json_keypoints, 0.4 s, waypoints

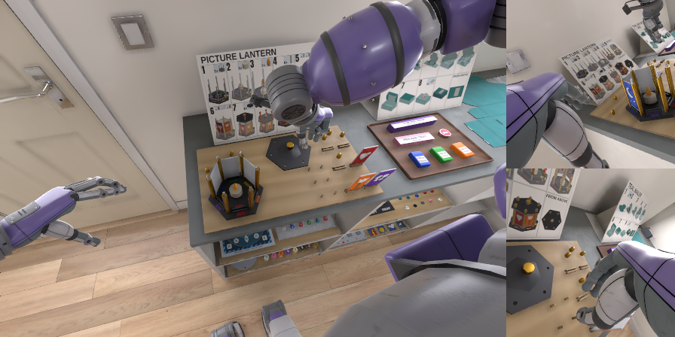R 393 -295 1004, -14 -13 -98, 47 -88 5, 23, tips 15 28 125, 23 66 126, 7 65 125, -10 40 66. L 366 207 993, 11 -45 -88, -67 62 -41, 96, tips 15 12 123, 21 -106 124, 4 -106 125, -13 -107 122. Base. Head -21 55. Camera 100 -25 1400, 54 -20 -82, -35 -94 0
{"right": {"points": [410.1, -279.7, 1122.3, 383.1, -276.1, 1003.5, 403.4, -313.8, 1005.5], "thumb": [15.2, 27.7, 124.7], "index": [23.4, 65.7, 125.6], "middle": [6.5, 65.5, 125.1], "ring": [-10.1, 40.3, 65.5]}, "left": {"points": [352.1, 261.6, 1098.6, 326.8, 242.8, 969.2, 405.0, 171.2, 1016.2], "thumb": [15.0, 12.0, 123.1], "index": [21.1, -105.7, 124.2], "middle": [4.0, -106.2, 125.3], "ring": [-12.5, -106.9, 121.5]}, "base": [0.0, 0.0, 0.000], "head": [-0.359, 0.956]}

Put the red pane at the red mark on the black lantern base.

{"right": {"points": [387.0, -368.9, 1110.9, 360.5, -382.0, 992.7, 395.1, -407.0, 995.4], "thumb": [15.4, 27.8, 124.7], "ring": [-10.2, 41.0, 64.9]}, "left": {"points": [352.2, 261.1, 1099.5, 326.9, 242.6, 969.9, 405.1, 170.9, 1016.9]}, "base": [0.1, 0.0, 0.000]}
